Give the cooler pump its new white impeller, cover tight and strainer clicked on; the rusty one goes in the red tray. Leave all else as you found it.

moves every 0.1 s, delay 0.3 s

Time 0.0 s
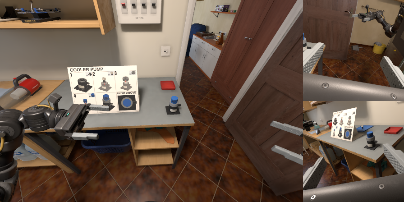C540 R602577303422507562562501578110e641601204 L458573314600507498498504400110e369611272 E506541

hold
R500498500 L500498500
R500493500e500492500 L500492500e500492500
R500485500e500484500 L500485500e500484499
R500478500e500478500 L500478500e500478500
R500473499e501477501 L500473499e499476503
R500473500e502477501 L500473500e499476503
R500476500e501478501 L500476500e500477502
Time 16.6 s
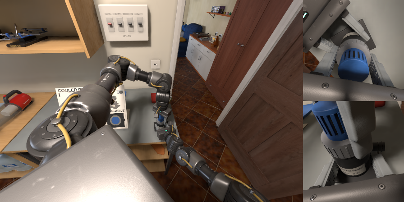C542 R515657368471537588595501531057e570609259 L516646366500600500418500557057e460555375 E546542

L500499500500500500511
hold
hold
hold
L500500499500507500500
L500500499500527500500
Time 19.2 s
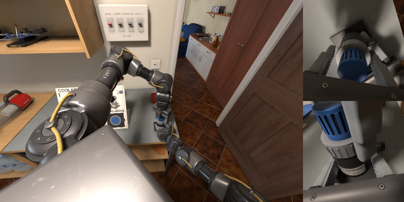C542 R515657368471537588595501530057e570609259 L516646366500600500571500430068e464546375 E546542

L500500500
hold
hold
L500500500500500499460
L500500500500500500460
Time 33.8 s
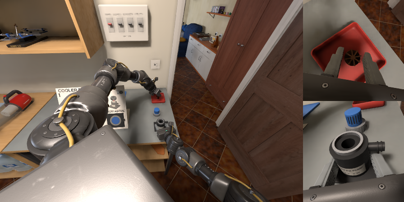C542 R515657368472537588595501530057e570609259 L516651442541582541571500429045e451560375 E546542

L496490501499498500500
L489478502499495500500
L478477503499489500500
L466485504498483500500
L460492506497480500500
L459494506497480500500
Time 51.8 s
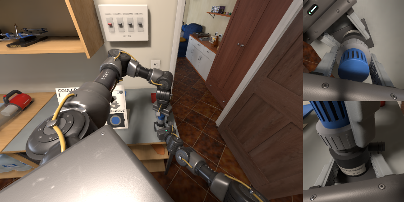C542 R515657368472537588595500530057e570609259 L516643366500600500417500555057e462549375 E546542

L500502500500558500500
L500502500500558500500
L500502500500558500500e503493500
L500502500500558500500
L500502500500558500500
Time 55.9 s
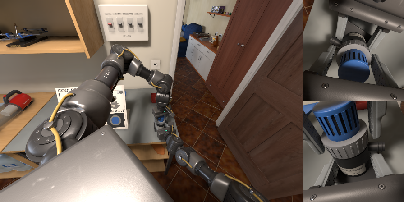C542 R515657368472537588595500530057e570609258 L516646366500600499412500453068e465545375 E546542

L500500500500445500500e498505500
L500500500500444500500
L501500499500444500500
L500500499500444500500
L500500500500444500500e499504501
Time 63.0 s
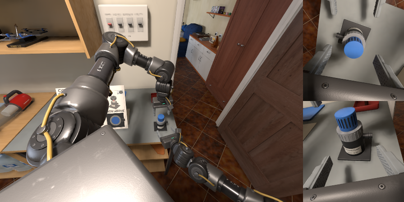C542 R521646350471537588595500531086e591609249 L516627366500600500401500487080e461532374 E546542

hold
hold
hold
hold
hold
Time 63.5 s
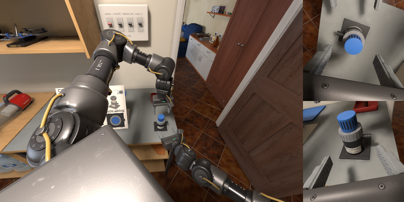C542 R522644347471537588595500531086e593608247 L516625366500600500401500487080e461530373 E546542

hold
hold
hold
L500500500
hold
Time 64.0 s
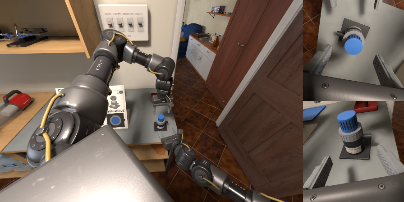C542 R522644347471537588595500531086e593608247 L516625366500600500401500487080e461530373 E546542

hold
hold
hold
hold
hold
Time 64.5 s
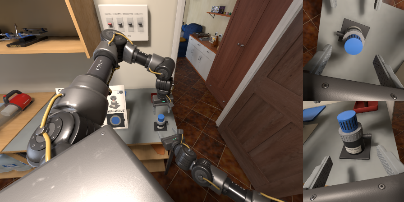C542 R522644347471537588595500531086e593608247 L516625366500600500401500487080e461530373 E546542

done
